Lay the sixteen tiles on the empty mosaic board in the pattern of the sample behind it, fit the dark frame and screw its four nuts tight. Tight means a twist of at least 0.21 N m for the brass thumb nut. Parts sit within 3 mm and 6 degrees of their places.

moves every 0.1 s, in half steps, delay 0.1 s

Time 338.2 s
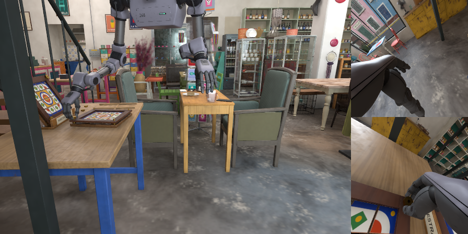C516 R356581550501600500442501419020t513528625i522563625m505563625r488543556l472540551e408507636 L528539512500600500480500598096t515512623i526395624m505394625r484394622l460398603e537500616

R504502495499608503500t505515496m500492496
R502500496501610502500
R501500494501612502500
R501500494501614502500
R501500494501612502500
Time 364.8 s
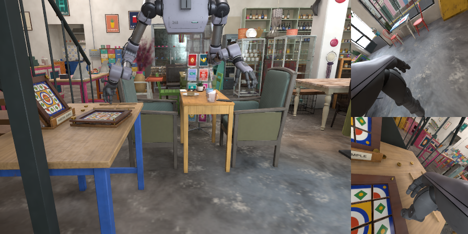C516 R387572608500600500434500575040t515520625i523574625m505574626r489540566l473537559e414497666 L596544577500600500448500585096t515512623i526395624m505394625r484394622l460398603e568506678

R419500537500458500500
R395500548500446500500
R379500557500438500500
R377510561500436500500
R377522558498436501500
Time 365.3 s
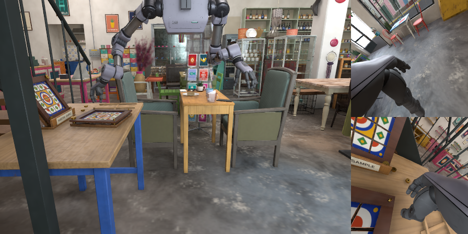C516 R361573621500600500407500537040t515520625i523574625m505574626r489540566l473537559e395473674 L595544577500600500448500585096t515512623i526395624m505394625r484394622l460398603e569506678

R381538556498438501500
R391550553498444501500
R417552541498456501500
R443548531498468501500
R471534517498482501500
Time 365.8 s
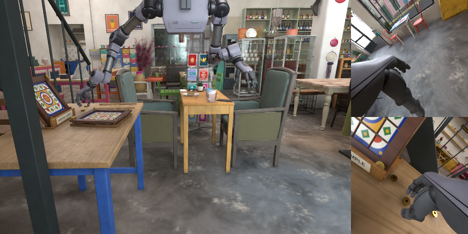C516 R337585632500600500400500493040t515520625i523574625m505574626r489540566l473537559e396475674 L596544577500600500448500585096t515512623i526395624m505394625r484394622l460398603e568506678

R489520509
R498508501
R499504498
hold
hold
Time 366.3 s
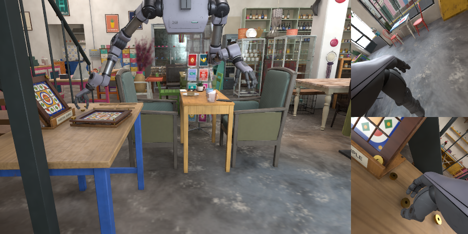C516 R335587633500600499401500490040t515520625i523574625m505574626r489540566l473537559e398478673 L596544577500600500448500585096t515512623i526395624m505394625r484394622l460398603e568506678

hold
R499514498t500505500i500497500m500496500
R497524499t500506500i500495500m500494500
R500522500502498499500t500506500
R500510500t500506500i500495500m500494500
Rt500506500i500495500m500494500
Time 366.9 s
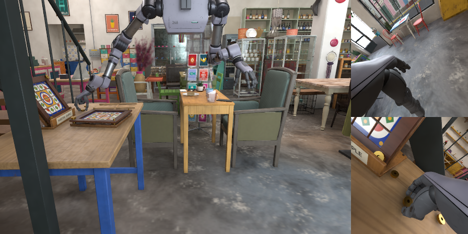C516 R335591633500600500401500489029t515525625i522569625m505568626r489540566l473537559e401482671 L596544577500600500448500585096t515512623i526395624m505394625r484394622l460398603e568506678

Rt500505500i500495500m500494500
Rt500500499i500495500m500499500
Rt500503499i500499500m500498499
R502502499t501509498i500498499m500495498r500500499
Rt502515496i500496498m500493497r500500497l500500498
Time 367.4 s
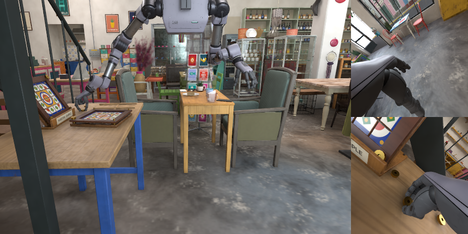C516 R335591633500600500401500489023t515527625i522565626m505565626r489540566l473537559e401483671 L596544577500600500448500585096t515512623i526395624m505394625r484394622l460398603e568506678

Rt501513497m500494498
R500498500r500500497l500500497
R500492500t501511497r500500497
R499482498l500500498
R503468493r500500497l500500498
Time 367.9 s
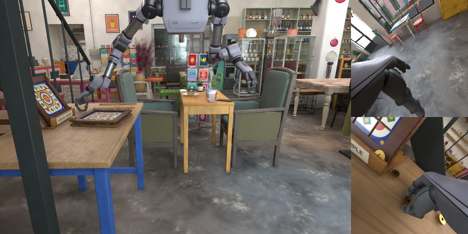C516 R335590633500600500401500489020t515530624i522565625m505565626r489540561l473537556e400481672 L596544577500600500448500585096t515512623i526395624m505394625r484394622l460398603e568506678

R513454479
R539446450r500501497l500501498
R566444415500494500500t500512497i500495499m500493497l500501498
R595454379500480500500t501513497i500494499m500492497r500501498l500501498
R612466358500462500500t501515496i499493499m500491497r500501498l500501498
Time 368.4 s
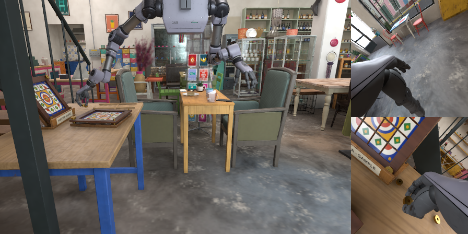C516 R345578620500600500401500486020t515530624i522565625m505565626r488541557l473538553e392469673 L595544577500600500448500585096t515512623i526395624m505394625r484394622l460398603e568506678

R616480353499436498500
R609492365499414498500r500501499l500501499
R595498386500402500500t501513496i500494498m500492497l500501499
R586500399500398500500t501515496r500501500
R566500422499406498500
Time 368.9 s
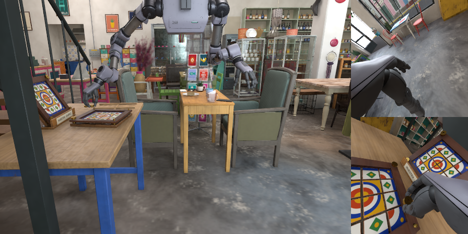C516 R372574587499600501431500428020t515530624i522565625m505565626r488542556l472540551e398480670 L596544577500600500448500585096t515512623i526395624m505394625r484394622l460398603e568506678

R549500443499418498500
R539500457499426498500m500491496
R535500462499432498500
R533498466499432498500
R529498471500432500500
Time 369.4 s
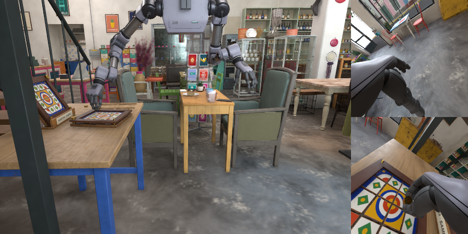C516 R384574573500600500492500400020t515530625i522565625m505564626r488543556l472540551e395481664 L596544577500600500448500585096t515512623i526395624m505394625r484394622l460398603e568506678

R529498471500432500500
R530500470500432500500
R530500470502430499500
R538500463502420499500
R547498452502406499500
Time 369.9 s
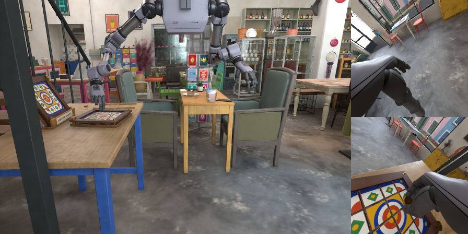C516 R392575566499600500551500414020t515530625i522565625m505564626r488543556l472540551e392482650 L596544577500600500448500585096t515512623i526395624m505394625r484394622l460398603e568506678

R558498439502396499500
R566498430502392499500
R565500428503394501500
R562502430503394501500
R550500442503394501500
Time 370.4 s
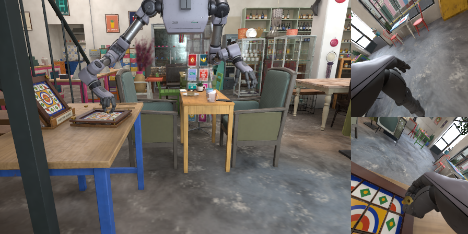C516 R408574550500600498599500489020t515530625i522565625m505564626r488543556l472540551e411500616 L596544577500600500448500585096t515512623i526395624m505394625r484394622l460398603e568506678

R537498461504394502500
R522504478504402502500
R510514493504418502500
R501518502505444504500
R499516503503464505500
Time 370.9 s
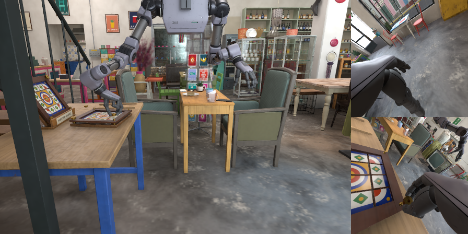C516 R415576542502600498576500565020t515530625i522565625m505564626r488543556l472540551e430497588 L596544577500600500448500585096t515512623i526395624m505394625r484394622l460398603e568506678

R498510501502484503500
hold
hold
R499500503501500502500
hold
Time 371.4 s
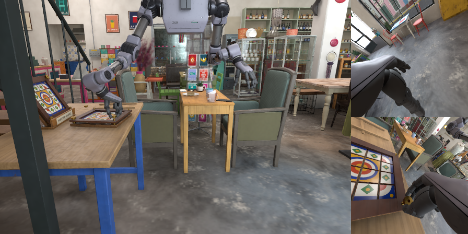C516 R414578542500600499568500573020t515530625i522565625m505564626r488543556l472540551e432496586 L596544577500600500448500585096t515512623i526395624m505394625r484394622l460398603e568506678

hold
hold
R497502502
R493504504
R495506503
R497506499
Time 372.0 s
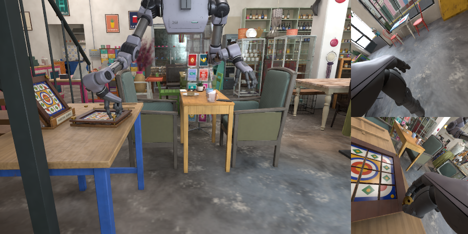C516 R414578543500600500568500573020t515530625i522565625m505564626r488543556l472540551e432496585 L596544577500600500448500585096t515512623i526395624m505394625r484394622l460398603e568506678

R500506500
R500504500
R500504500
Ri500493498m500493497
hold
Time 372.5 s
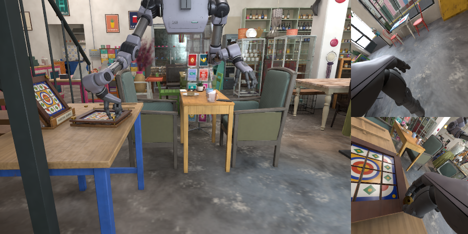C516 R413579543500600500568500573020t515530625i522565625m505564625r488543556l472540551e432495584 L596544577500600500448500585096t515512623i526395624m505394625r484394622l460398603e568506678

hold
R502508499
R502512499
R502512499
R503510501500502500500
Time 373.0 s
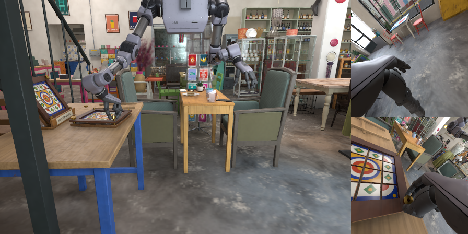C516 R413580543500600500568500573020t515531624i522566625m505564624r488543556l472540551e432494582 L595544577500600500448500585096t515512623i526395624m505394625r484394622l460398603e568506678

R504506502500520500500
R499502503500542500500
R501502504500572500500
R502502503500596500500
R503500505500608500500
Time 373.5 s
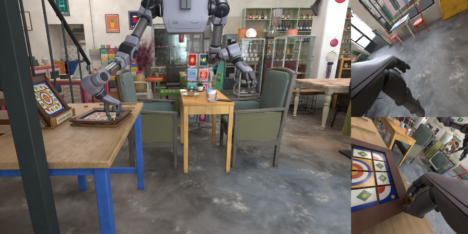C516 R414581543499600500590501543020t513530625i522565625m505565625r488543556l472540551e425499595 L596544577500600500448500585096t515512623i526395624m505394625r484394622l460398603e569506678

R504500502499612498500
R504500502499614498500
R504500502496612498500
R506500501496612498500t504514496m500492498
R504500499496614498500
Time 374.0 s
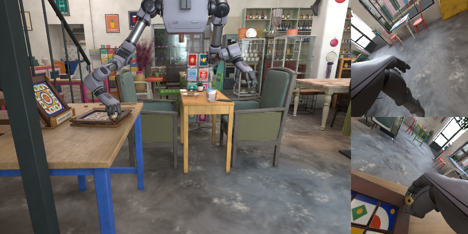C516 R414581543499600501585502448020t513530624i522565625m505565625r488543556l472540551e415504627 L595544577500600500448500585096t515512623i526395624m505394625r484394622l460398603e569506678

R506500498497610499500
R506500498497610499500
R505500497497608499500
R505500497498608501500
R505500497497608502500
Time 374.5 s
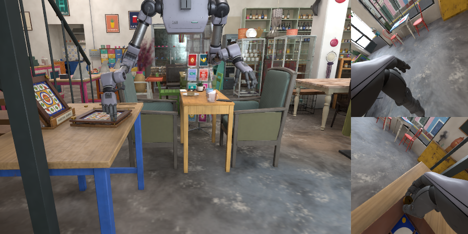C516 R414581543501600501507501400020t514530625i522565625m505564626r488543556l472540551e428510643 L595544577500600500448500585096t515512623i526395624m505394625r484394622l460398603e568506678

R504500495497610502500
R503500493499608503500
R501500494499610503500
R501500494499612503500t504515495m500494497
R499500496499612503500
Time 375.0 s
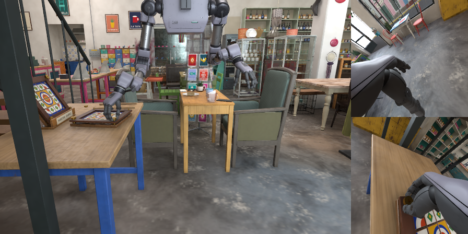C516 R414582542501600500422501438020t514530625i522565625m505564626r488543556l472540551e448516635 L596544577500600500448500585096t515512623i526395624m505394625r484394622l460398603e568506678

R498500494499614503500
R498498494499614503500
R497498495501614502500
R497498495501614502500
R496498498501612502500
